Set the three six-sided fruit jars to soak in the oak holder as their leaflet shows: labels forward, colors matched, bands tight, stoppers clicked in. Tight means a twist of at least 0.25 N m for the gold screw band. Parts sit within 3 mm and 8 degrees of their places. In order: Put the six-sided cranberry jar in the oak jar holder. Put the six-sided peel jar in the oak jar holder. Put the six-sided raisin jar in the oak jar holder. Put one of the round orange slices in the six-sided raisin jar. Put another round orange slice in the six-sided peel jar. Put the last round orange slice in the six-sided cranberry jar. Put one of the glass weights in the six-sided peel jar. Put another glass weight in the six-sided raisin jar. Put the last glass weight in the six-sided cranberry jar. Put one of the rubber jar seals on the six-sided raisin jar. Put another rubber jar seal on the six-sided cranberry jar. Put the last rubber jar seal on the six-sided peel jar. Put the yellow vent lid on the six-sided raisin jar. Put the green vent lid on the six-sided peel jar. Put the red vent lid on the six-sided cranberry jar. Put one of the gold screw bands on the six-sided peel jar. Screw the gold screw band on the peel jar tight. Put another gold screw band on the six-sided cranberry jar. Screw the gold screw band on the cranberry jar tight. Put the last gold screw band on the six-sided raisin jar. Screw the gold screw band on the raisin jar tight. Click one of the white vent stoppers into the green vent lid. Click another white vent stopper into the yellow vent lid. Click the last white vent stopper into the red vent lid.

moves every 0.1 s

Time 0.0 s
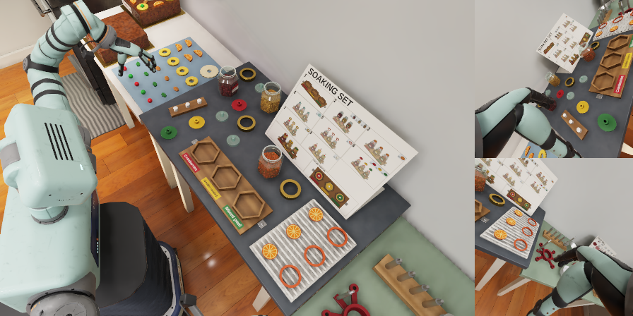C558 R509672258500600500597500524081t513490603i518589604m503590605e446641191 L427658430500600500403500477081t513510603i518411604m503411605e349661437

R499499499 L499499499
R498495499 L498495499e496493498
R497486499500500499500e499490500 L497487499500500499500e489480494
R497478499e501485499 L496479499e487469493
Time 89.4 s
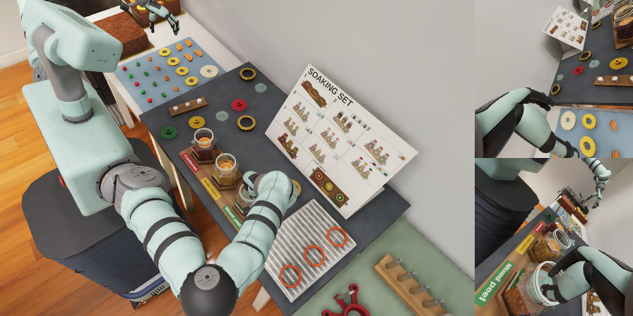C558 R514697347500600500457500590008t513524604i513553605m506538553e491628269 L436672502500600500400500508075t512505604i518417605m503417605e344628482

R499499499
R499498499t500499500
R499493499i499503500
R499487500t500498500i499505500m500500501
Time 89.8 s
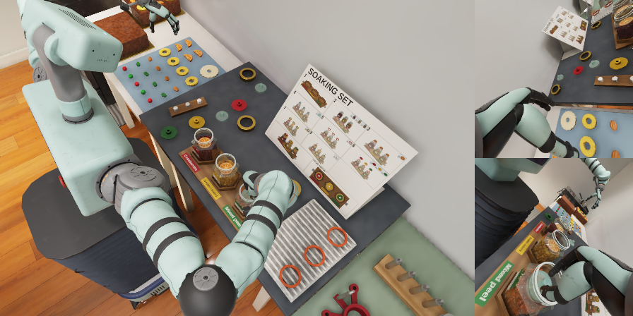C558 R514695347500600500457500590011t513523604i513555605m506538553e491628268 L436672502500600500400500508075t512505604i518417605m503417605e344628482

R498479504t500498500m500500502
R497474510t500498500i500502500m500499506
R493482526m500500505
R489492542
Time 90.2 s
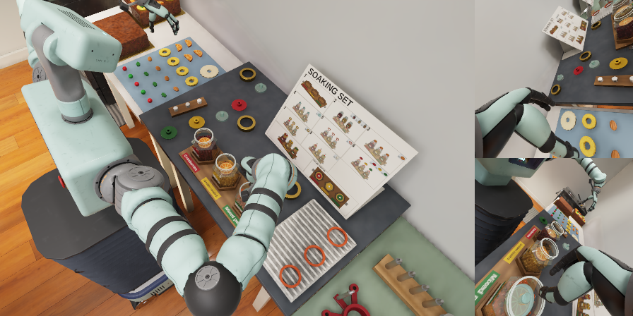C558 R512687356500600500457501590014t512521604i512558605m506537558e493629270 L435672502500600500400500508075t512505604i518417605m503417605e344628482

R487498549m500501503
R487500551e536513533
R486500551e535513540
R485500551m500500501e532511544
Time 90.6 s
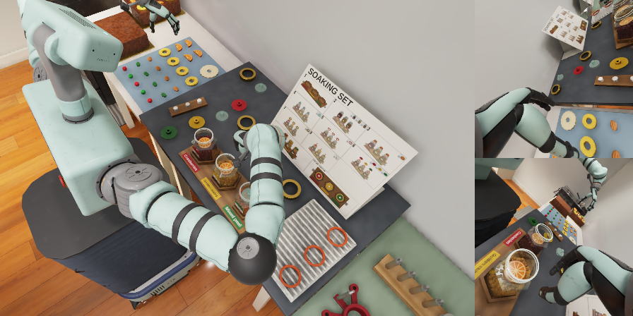C558 R506687378500600499457501590014t512521604i512558605m506538560e509635284 L436672502500600500400500508075t512505604i518417605m503417605e344628482

R486505550e529512547
R486510550m500500501
R487514549
R487516548m500499501
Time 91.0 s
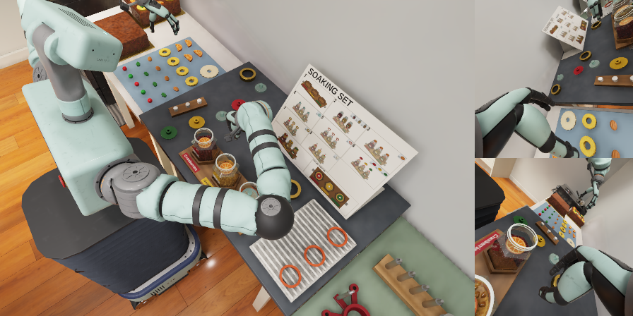C558 R501693400500600499457501590014t512521604i512558605m506538561e520641306 L436672502500600500400500508075t512505604i518417605m503417605e344628482

R487518548
R487518547
R487517547m499500501
R487517547
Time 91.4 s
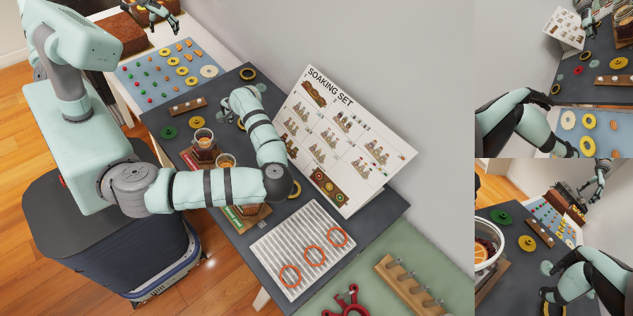C558 R496701422499600499457501590014t512521604i513558605m505537562e523647329 L436672502500600500400500508075t512505604i518417605m503417605e343628482

R488517545
R489516542
R491515534
R493514526
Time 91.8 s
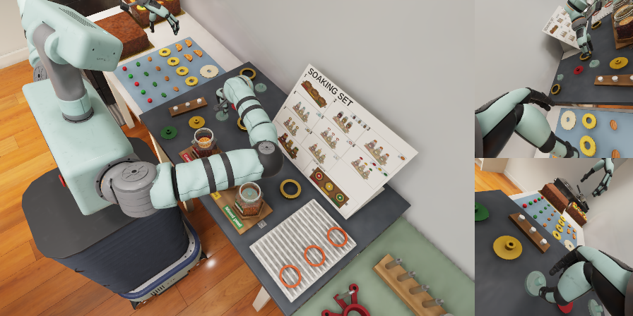C558 R491708439499600499457501590014t512521604i513558605m505537562e520653348 L436673502500600500400500508075t512505604i518417605m503417605e343628482

R496512515e494507518
R498510507
R499506502
hold
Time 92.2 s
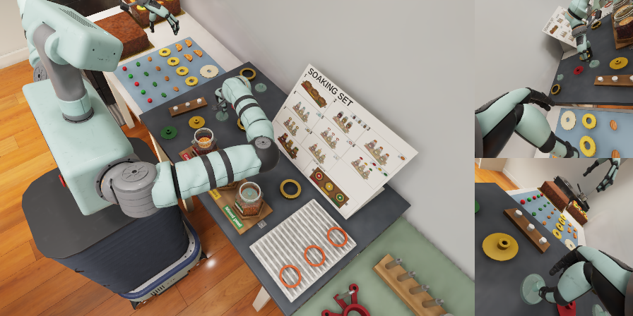C558 R490712443500600500457500590014t512521604i513558605m505537562e519656353 L436672502500600500400500508075t512505604i518417605m503417605e343628482

R500499498
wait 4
R500498498
hold
hold
hold
R500503498
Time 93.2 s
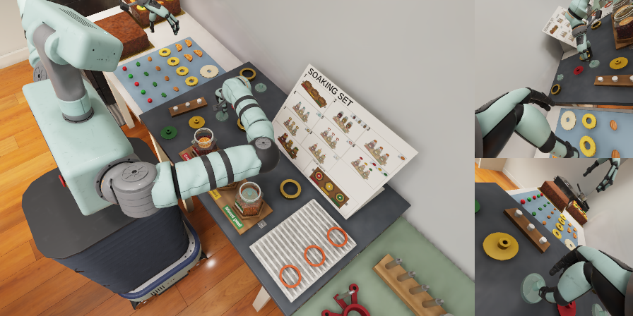C558 R491712443500600500457500590014t512521604i513558605m505537562e519656352 L436672502500600500400500508075t512505604i518417605m503417605e343628482

R499508498
R499509498
R500508498
R500506498
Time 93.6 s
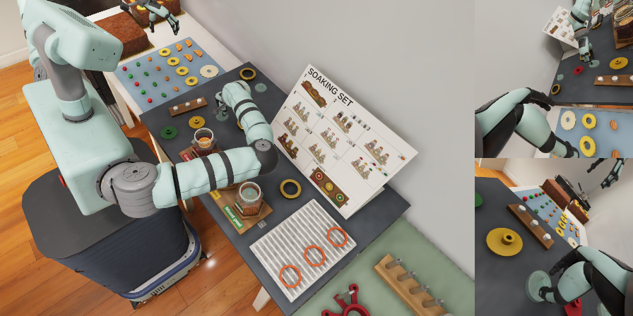C558 R490716442500600500457500590014t512521604i513558605m505537562e519658352 L436672502500600500400500508075t512505604i518417605m503417605e343628482

R500503499
R500501499
hold
R499499498
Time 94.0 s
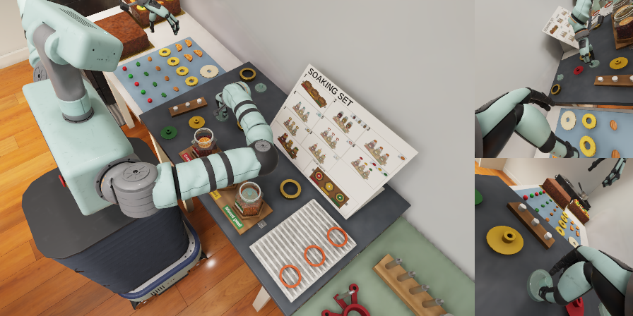C558 R491717442500600500457500590014t512521604i513558605m505537562e519659352 L436672502500600500400500508075t512505604i518417605m503417605e343628482

Rt500502500i500497500
Rt500504500i500494500
R500499499t500504500
Rt500504500i500494500
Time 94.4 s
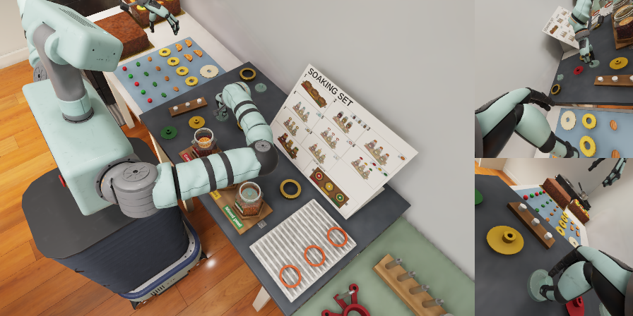C558 R491718442500600500457500590008t513524604i513553606m505537562e519659352 L436672502500600500400500508075t512505604i518417605m503417605e343628482

Rt500504500i501494500
Ri501494500
Rt501500500i500497499
Rt501504499i501494498m500500499
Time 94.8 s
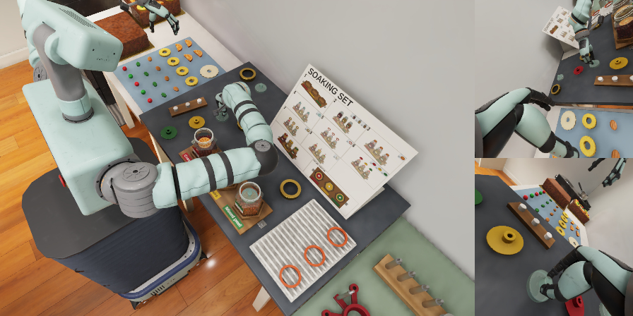C558 R490717442500600500457500590006t513525605i513551606m505537562e519659352 L436672502500600500400500508075t512505604i518417605m503417605e343628482

Rt501509497i501490496m501500497
Rt501512496i502490496
Rm500500497
R499494498i502489497m500500497
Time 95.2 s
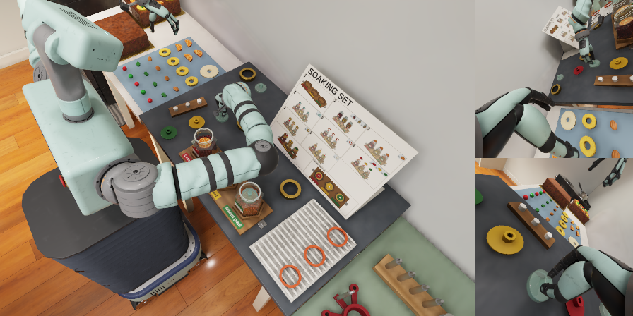C558 R491717442500600500457500590004t513527604i514550605m505537559e519659352 L436672502500600500400500508075t512505604i518417605m503417605e343628482

R499489498
R500484498m500500497
R500478496
R500474489500499500500
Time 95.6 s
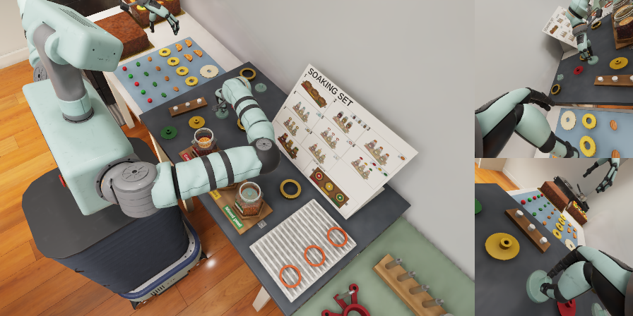C558 R490710441500600500457500590004t513527604i514550606m505537556e519655351 L436672502500600500400500508075t512505604i518417605m503417605e343628482

R501473480500498500500m500500498
R502471470500498500500
R502470463500498500500
R502469460500497500500m500500498
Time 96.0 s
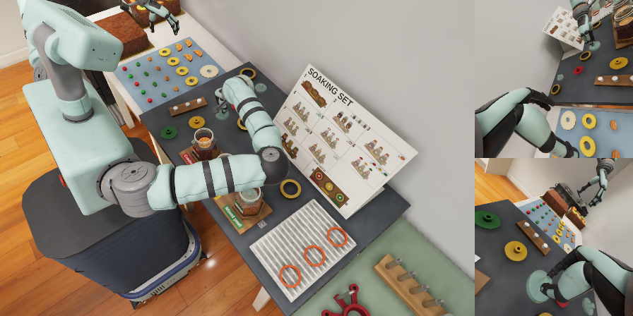C558 R491698428501600501454500589004t513527604i514550606m505537555e522648340 L436672502500600500400500508075t512505604i518417605m503417605e343628482

R503468459499496500500
R503468458499497501500
R503470458499497501500
R503477455499496500500
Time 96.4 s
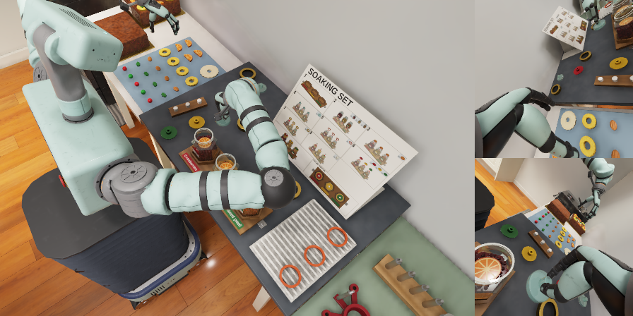C558 R493685410501600501450500587004t513527604i514550606m505537553e523640322 L436672502500600500400500508075t512505604i518417605m503417605e343628482

R503484451499496500500e492488454
R504491449499496501500
R504496448499496501500
R503498450499496501500
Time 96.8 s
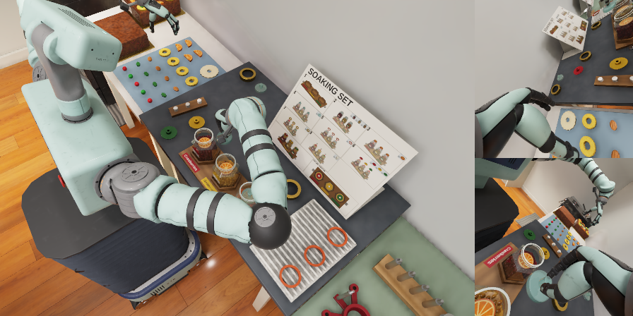C558 R494682388501600501445500584004t513527604i514550606m505537553e517636300 L436672502500600500400500508075t512505604i518417605m503417605e344628482

R503499455499497501500
R503501463499497500500
R502503471
R501505481
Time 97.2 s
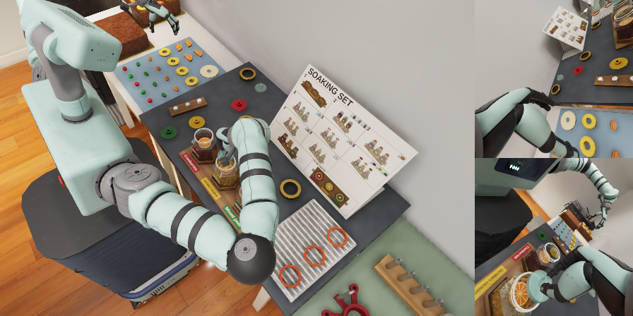C558 R495683374501600501443500582004t513527604i514550606m505537553e509634284 L436672502500600500400500508075t512505604i518417605m503417605e344628482

R500506489499499501500
hold
hold
hold
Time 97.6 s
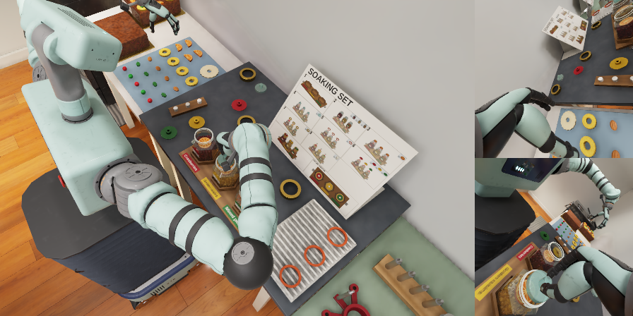C558 R496685372500600500442500581004t513527604i514550606m505537553e507634282 L436672502500600500400500508075t512505604i518417605m503417605e344628482

R499499499
hold
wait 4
R499502501
R499505501
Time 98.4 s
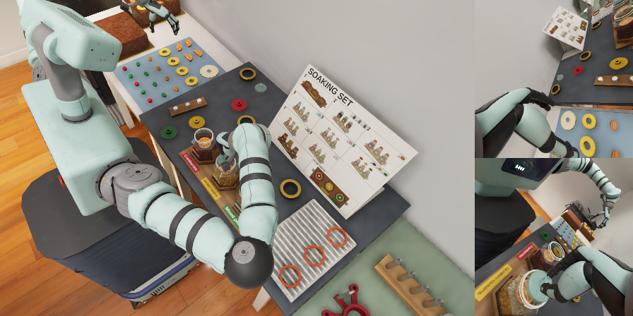C558 R495686373500600500442500581004t513527604i514550606m505537553e508634283 L436672502500600500400500508075t512505604i518417605m503417605e344628482

R499510500
R499514500
R500516499
R500516499
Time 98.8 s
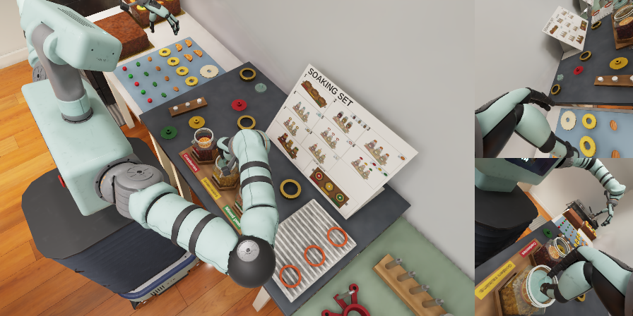C558 R496693373500600500442500581004t513527604i514550606m505537553e509637283 L436672502500600500400500508075t512505604i518417605m503417605e344628482

R499513499
R499509499t501508498i501491497
R499504499t500503499i500497499
R499501499t500499500i500501500
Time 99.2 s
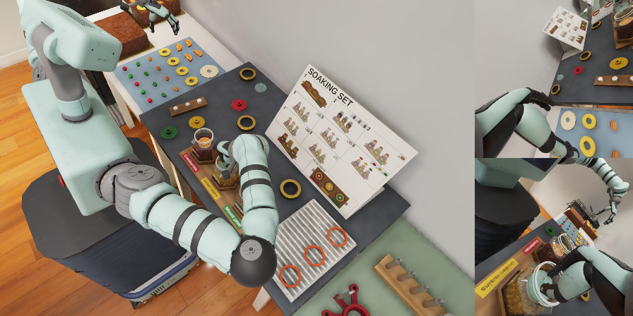C558 R495697373500600500442500581005t513526604i513550606m505537553e510639284 L436672502500600500400500508075t512505604i518417605m503417605e344628482

Rt500499500
Rt500498500i500502500
Rt500498500i500502500
Rt500497500i500504500
Rm500500501
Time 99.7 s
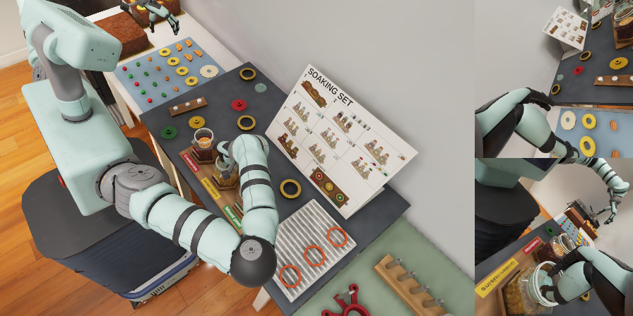C558 R496697373500600500442500581010t513523604i514552606m505537553e510639284 L436672502500600500400500508075t512505604i518417605m503417605e344628482

Rt501500500i499504500
Rt500501500i499505500
Rt500501500i499505500 Li499499500m500506500
Rt500501500i499506500 Lt500502500i497497500m500520495
Lt500504499i496495499m501539479
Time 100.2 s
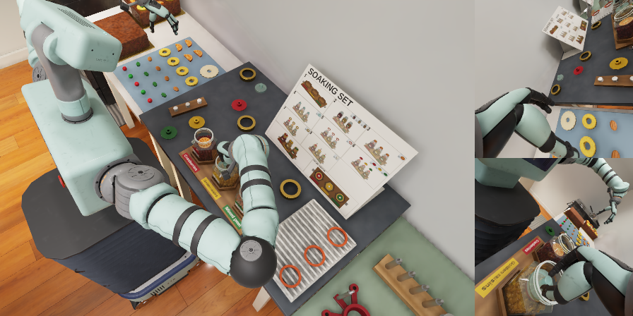C558 R496697372500600500442500581009t513524604i513554605m505537554e510639284 L436672502500600500400500508071t512506604i516414605m504430603e344628482

Ri500506501 Lt500505499i496496499m501538464
Ri500506501 Lm501526464
Ri500506501 Lm500509479
R499500500 Lm501503491
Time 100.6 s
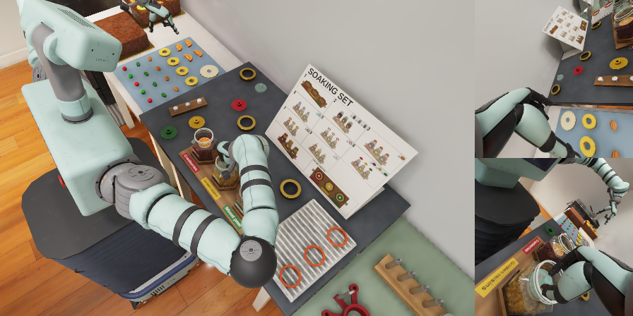C558 R496697372500600500442500581008t513525604i513555605m505537554e510639284 L436672502500600500400500508060t512510603i513412604m505463566e344628482

Rt500499500i499506501 Li500499500m500501496
Rt500498500i499507501
hold
hold
hold
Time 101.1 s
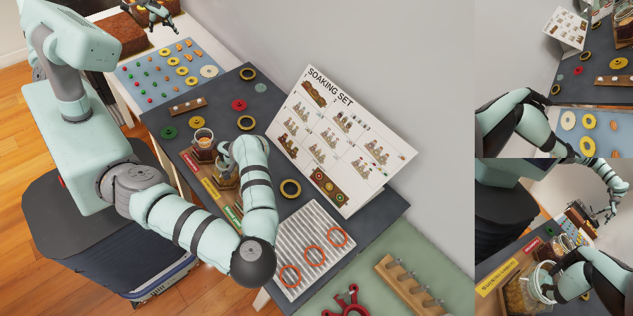C558 R496697372500600500442500581008t513525604i513555605m505537554e509639284 L436672502500600500400500508060t512510603i513412604m505463562e344628482

R499494500t499497501 Lt500491501i499505501
R499488500t499496501i499507501 Lt500485501i499511501
R501479499t500498501 Lt501485501i500512501
R505473497500502500500t500501500i500501501 Lt500488500i500509499
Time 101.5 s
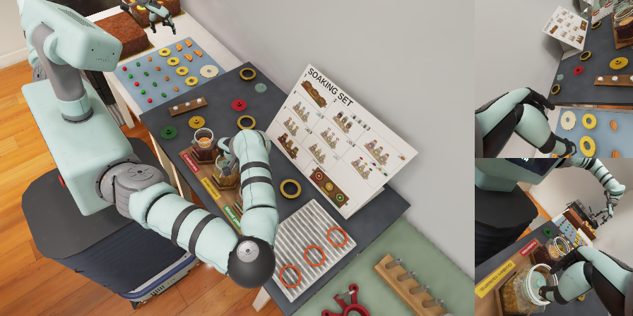C558 R496690372500600500442500582015t513522605i512562606m505537554e509637283 L436672502500600500400500508040t513496605i513424606m505463562e344628482

R519475490500507500500i500497500m500499503 Lt500487500i500508499
R533480483501511500500t500501500i501495499m500500505 Lt500486500i500510500
R541483480501513500500m500500505 Lt500488500i500513500
R544484479500514500500i500497499m500500502 Lt500496500i500509500
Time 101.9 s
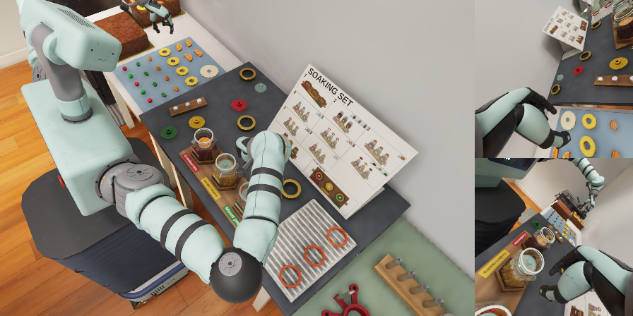C558 R511682365500600501457499590011t513523605i513557606m505537559e502632277 L436672502500600500400500508020t513482605i513436605m505463562e344628482

R545485479499515499500m500500502 Lt501496499i501507499m500500499
R544486479499515499500m500500502 Lt500501500i500502500m501500500
R542486480500514500500 Lt500498500i500504500
R538487482500513500500m500500502 Lt501489497i501513497m500500499
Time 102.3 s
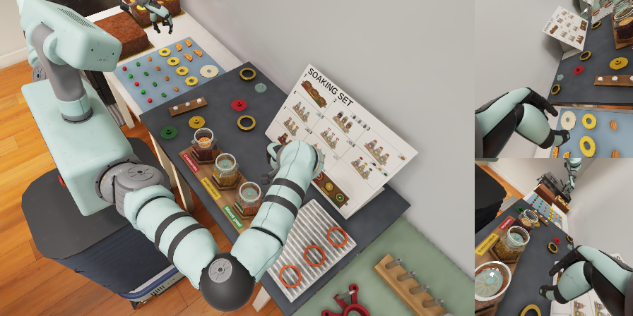C558 R531676357499600501478499597011t513523605i513557606m506537560e498630274 L436672502500600500400500508016t513481604i513441605m506464562e344628482

R532489484500511499500m500500502 Lt499500500i500501500m500500501
R526491487500509499500 Lt501491498i501508498m500500499
R518493491499506499500 Lt499504502i499495502m500500501
R511495495499504499500 Lt500503501
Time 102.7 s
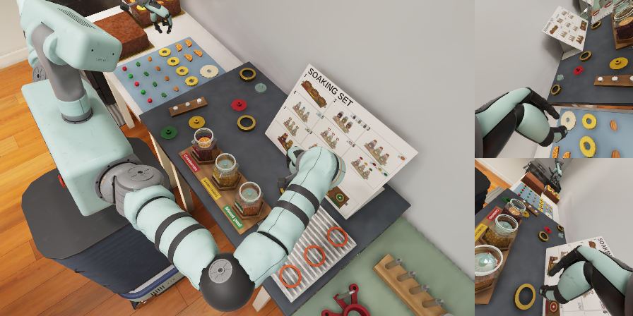C558 R541673352500600500489500599011t513523605i513556606m506537562e498630274 L436672502500600500400500508008t513476604i513446605m505464562e344628482

R505496498 Li499495501
hold
R499499499
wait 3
L499499500
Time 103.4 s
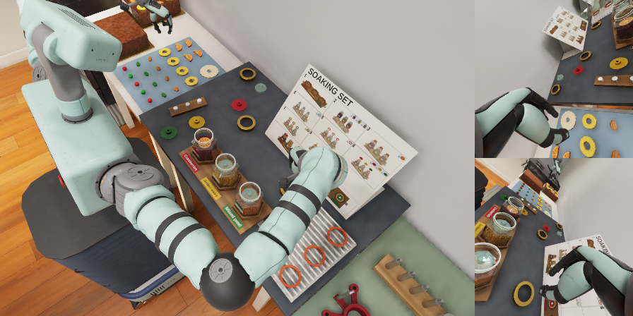C558 R542672351500600500490500600011t513523605i513556606m506537562e499630274 L436672502500600500400500508014t513479604i513442605m505464562e344628482

L498499500
hold
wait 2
L499498500
L498498501
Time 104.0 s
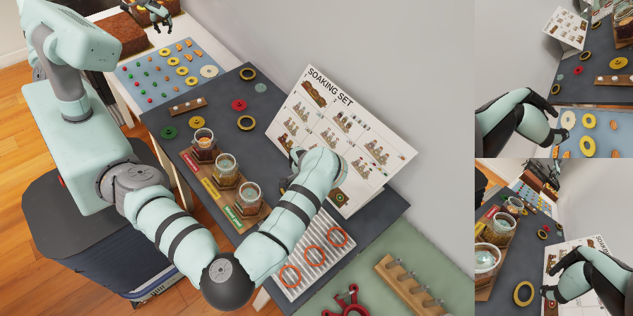C558 R542672351500600500490500600011t513523605i513556606m506537562e499630274 L435672502500600500400500508014t513479604i513442605m505464562e344628482

L497499502500499500500
L497499503500498499500
L496498504500497499500
L495499506500496499500
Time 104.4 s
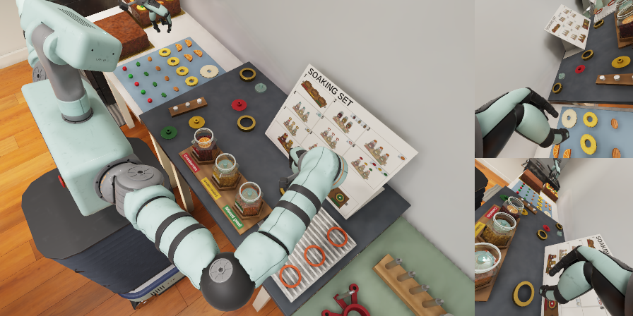C558 R542672352500600500490500600011t513523605i513556606m506537562e499630274 L435672504501600500400501505014t513479604i513442605m505464562e343628481

L494500507500495499500
L495500507500495499500e496506502
L496501507499495498500e496509503
L497502507498495498500e497509503
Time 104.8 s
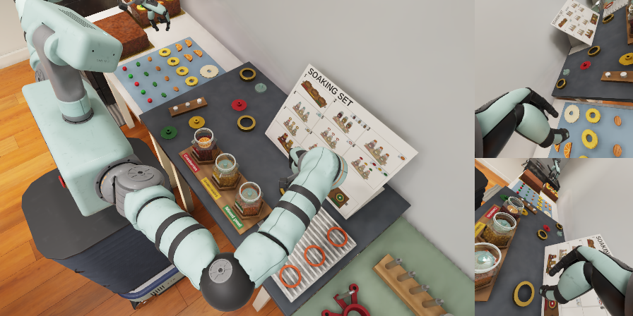C558 R542673351500600500490500600011t513523605i513556606m506537562e499631274 L433673507503600499400503497014t513479604i513442605m505464562e340632482

L499503507498495498500e499508503
L501505505498495497500e500510504
L505505502497496497500e502511505
L508506500497497498500e506511507
